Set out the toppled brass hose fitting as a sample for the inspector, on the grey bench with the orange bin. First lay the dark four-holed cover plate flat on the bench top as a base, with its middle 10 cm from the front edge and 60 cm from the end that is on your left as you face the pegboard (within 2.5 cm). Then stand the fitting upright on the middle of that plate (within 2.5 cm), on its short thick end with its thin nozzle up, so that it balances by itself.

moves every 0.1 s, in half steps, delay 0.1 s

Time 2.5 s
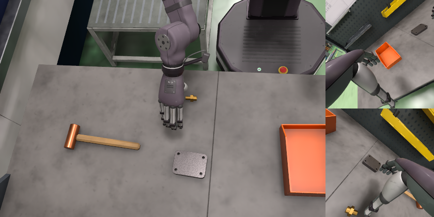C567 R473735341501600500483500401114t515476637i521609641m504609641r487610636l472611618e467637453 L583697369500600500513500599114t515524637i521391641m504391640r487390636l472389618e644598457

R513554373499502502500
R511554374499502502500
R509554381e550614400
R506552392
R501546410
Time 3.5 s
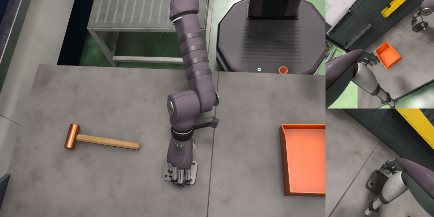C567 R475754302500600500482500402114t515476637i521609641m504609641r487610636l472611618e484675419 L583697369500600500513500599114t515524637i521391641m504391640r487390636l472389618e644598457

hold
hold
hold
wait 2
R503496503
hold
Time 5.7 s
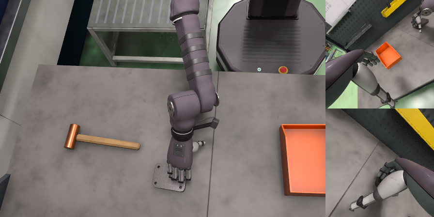C567 R475754302500600500482500402091t554474632i521580641m504580640r487584636l472604620e485675419 L583697369500600500513500599114t515524637i521391641m504391640r487390636l472389618e644598457

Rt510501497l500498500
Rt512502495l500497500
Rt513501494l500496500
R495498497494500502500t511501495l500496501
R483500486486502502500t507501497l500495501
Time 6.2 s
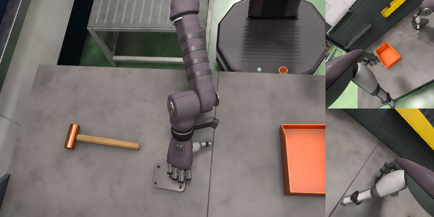C567 R475754302500600500482500402089t574476624i521580640m504580640r487584636l472599620e485675419 L583697369500600500513500599114t515524637i521391641m504391640r487390636l472389618e644598457

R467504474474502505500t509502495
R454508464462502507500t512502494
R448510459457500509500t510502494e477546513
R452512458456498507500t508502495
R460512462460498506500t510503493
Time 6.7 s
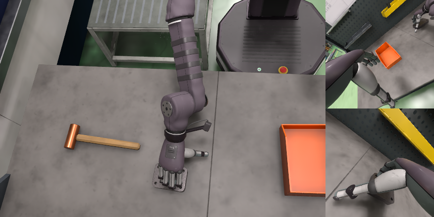C567 R467755294495598478481478404086t589478616i521580640m504580640r487584636l472595621e482678420 L583697369500600500513500599114t515524637i521391641m504391640r487390636l472389618e644598457

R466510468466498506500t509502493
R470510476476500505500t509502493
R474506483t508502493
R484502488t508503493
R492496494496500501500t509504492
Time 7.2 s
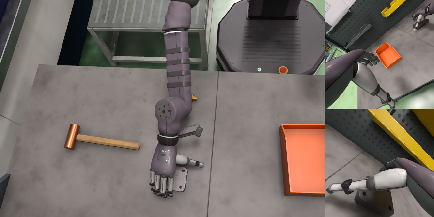C567 R460757287492592461483460410082t604482605i521580640m504580640r487584636l472595621e481694422 L583697369500600500513500599114t515524637i521391641m504391640r487390636l472389618e645598457

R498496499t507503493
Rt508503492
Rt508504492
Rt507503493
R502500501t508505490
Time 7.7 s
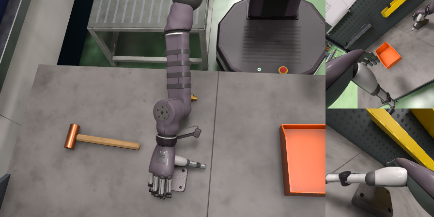C567 R459757286492591460483459410076t617488592i521580640m504580640r487584636l472595621e483695421 L583697369500600500513500599114t515524637i521391641m504391640r487390636l472389618e645598457

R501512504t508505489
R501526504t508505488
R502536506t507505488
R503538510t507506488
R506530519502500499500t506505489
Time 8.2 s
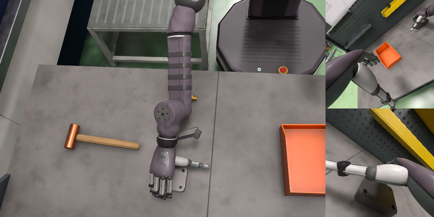C567 R459762286492591460483459410068t630496574i521580640m504580640r487584636l472595621e485698420 L583697369500600500513500599114t515524637i521391641m504391640r487390636l472389618e645598457

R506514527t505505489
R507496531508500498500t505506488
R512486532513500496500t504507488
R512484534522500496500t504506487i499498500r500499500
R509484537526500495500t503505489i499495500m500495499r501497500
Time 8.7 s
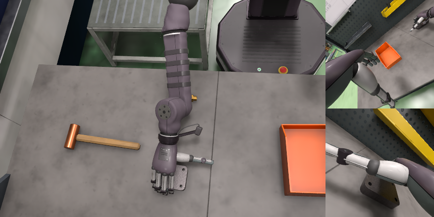C567 R460764291494593465482464408061t638506554i521582641m504582641r487585636l472595621e480698423 L583697369500600500513500599114t515524637i521391641m504391640r487390636l472389618e645598457

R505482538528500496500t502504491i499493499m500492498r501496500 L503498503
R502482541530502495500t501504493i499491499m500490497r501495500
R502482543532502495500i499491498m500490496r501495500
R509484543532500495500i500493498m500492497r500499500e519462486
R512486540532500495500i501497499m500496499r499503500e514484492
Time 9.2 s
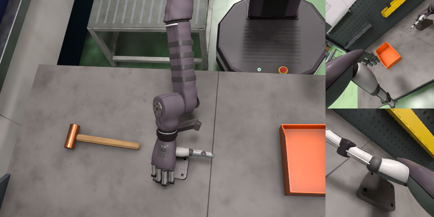C567 R461762299497599484481484403048t641513541i520576640m504576639r488579636l472595621e482680420 L583697369500600500513500599114t515524637i521391641m504391640r487390636l472389618e645598457

R512488534526498495500i502501500m500500501e512492490
R510490526520500496500i502505501m501504503e508500493
Ri502507502m501505503r500501500
R505496511i500505501m501503502
R504498507504500499500i498502501m500500499
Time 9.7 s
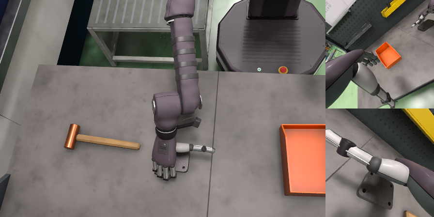C567 R462760305500600499481499402055t641513541i523583641m505583642r487584636l472595621e484677419 L583697369500600500513500599114t515524637i521391641m504391640r487390636l472389618e645598457

Ri498498499m499496497
Ri499496499m498494497r500498500
Ri500495499m498492497
Ri500494499m499489497r500497500
Ri500493499m500488497r500499500
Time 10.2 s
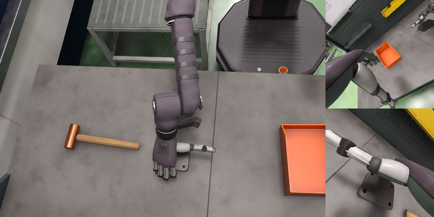C567 R463761305501600500481500402053t641513541i521581641m503580640r487583636l472595621e484677419 L583697369500600500513500599114t515524637i521391641m504391640r487390636l472389618e645598457

Ri500493499m502489499r500501500
Ri500498500m503494500
Ri500503501m504500502
R501496502i500506501m503506502
Rt493489526i500524500m498522501r500517500l501505500
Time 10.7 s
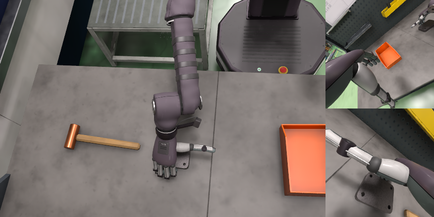C567 R463761306501600500481500402048t641512541i521577640m506575641r487583636l472595621e484677419 L583697369500600500513500599114t515524637i521391641m504391640r487390636l472389618e645598457

R499498502t471476559m497522500
R497498505498498501500t440473577m498518499
R496500507498496501500t409482566i500504500m500507499l500503500
R493498510t406496538r500501500
R493500510500496500500t438503515
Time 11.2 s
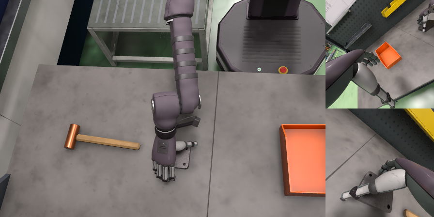C567 R462761306500600500482500402104t560480633i521600641m504600641r487600636l473602621e483677419 L583697369500600500513500599114t515524637i521391641m504391640r487390636l472389618e645598457

R494500508500496500500t473505503
Rt489503500
R499500504t492503500
hold
hold
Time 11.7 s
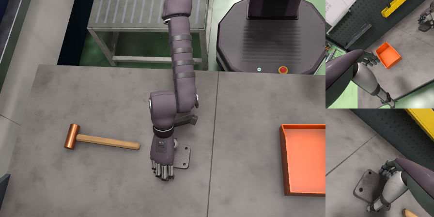C567 R461761307500600500484500401100t512485639i521600641m504600641r487600636l473602621e482678420 L583697369500600500513500599114t515524637i521391641m504391640r487390636l472389618e645598457

hold
R501480502t500501500
R501464504500498500500t501501500
R502452508t502501500
R504456513
R505472517t503499500
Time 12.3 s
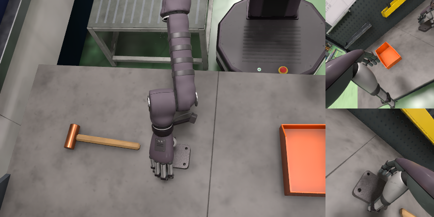C567 R461757307500600500485500401099t512486639i521600641m504600641r487600636l473602621e481674421 L583697369500600500513500599114t515524637i521391641m504391640r487390636l472389618e645598457

R505486517
hold
Rt501499500
hold
hold
